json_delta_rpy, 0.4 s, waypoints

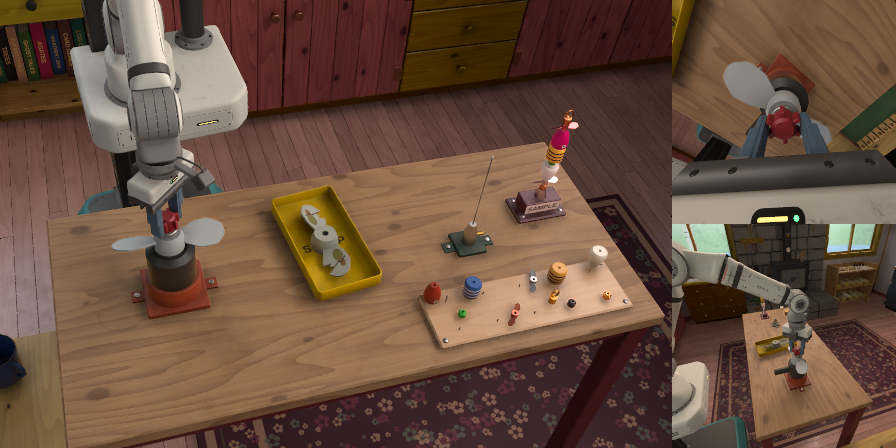R 598 -75 186, 0 -1 -100, 65 -76 1, 38. Camera 1519 -212 1176, -61 30 -73, 36 93 7

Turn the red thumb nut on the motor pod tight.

{"arm": {"position": {"x": 1.6, "y": 1.1, "z": 0.6}, "rotation": {"roll": 0.8, "pitch": -0.1, "yaw": -50.7}, "grip": 0.26}}
